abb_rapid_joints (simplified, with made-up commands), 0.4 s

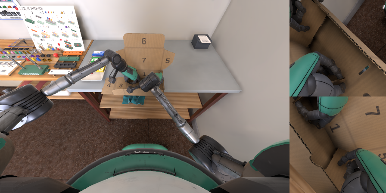R joints 19 4 -39 109 -28 -94 19, 466 -77 848, 6 -41 -91, 100 9 3, 49, tips 15 4 125, 16 92 125, 6 43 74, -10 40 66, -21 39 60. L joints 60 34 -66 86 67 -67 -56, 537 100 818, 29 28 -92, 4 95 30, 13, tips 17 -38 124, 22 -53 119, 5 -79 120, -12 -88 121, -27 -91 109. Torso joints 266. Base. Head 0 52. Camera 112 -2 1306, 54 0 -84, 0 -100 0
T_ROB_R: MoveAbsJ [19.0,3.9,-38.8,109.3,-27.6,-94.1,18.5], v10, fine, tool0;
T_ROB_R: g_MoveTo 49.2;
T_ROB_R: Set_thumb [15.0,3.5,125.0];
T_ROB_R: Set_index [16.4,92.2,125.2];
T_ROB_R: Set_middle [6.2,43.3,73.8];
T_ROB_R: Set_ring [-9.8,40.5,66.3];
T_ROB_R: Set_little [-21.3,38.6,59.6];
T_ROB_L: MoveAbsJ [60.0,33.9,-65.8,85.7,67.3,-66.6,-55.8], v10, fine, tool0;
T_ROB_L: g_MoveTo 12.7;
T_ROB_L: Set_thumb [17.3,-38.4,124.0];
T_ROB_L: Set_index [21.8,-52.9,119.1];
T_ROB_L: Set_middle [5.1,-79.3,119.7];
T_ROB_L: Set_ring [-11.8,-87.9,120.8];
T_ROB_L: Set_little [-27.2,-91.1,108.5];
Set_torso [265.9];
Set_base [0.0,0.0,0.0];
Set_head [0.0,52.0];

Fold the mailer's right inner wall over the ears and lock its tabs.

T_ROB_R: MoveAbsJ [29.2,3.9,-49.4,96.4,-27.6,-104.3,5.3], v150, fine, tool0;
T_ROB_R: g_MoveTo 48.3;
T_ROB_R: Set_thumb [15.0,3.2,124.9];
T_ROB_R: Set_index [15.1,88.8,125.5];
T_ROB_R: Set_middle [6.2,43.3,73.7];
T_ROB_R: Set_ring [-9.8,40.6,66.3];
T_ROB_R: Set_little [-20.8,38.6,60.2];
T_ROB_L: MoveAbsJ [60.1,32.0,-67.7,81.3,66.3,-68.2,-56.9], v50, fine, tool0;
T_ROB_L: g_MoveTo 0.0;
T_ROB_L: Set_thumb [16.0,-56.7,116.7];
T_ROB_L: Set_index [20.4,-42.1,113.5];
T_ROB_L: Set_middle [6.5,-85.1,122.4];
T_ROB_L: Set_ring [-9.3,-86.5,122.4];
T_ROB_L: Set_little [-27.6,-92.1,108.2];
Set_torso [265.1];
Set_base [-0.1,0.0,0.0];
Set_head [-0.2,51.8];
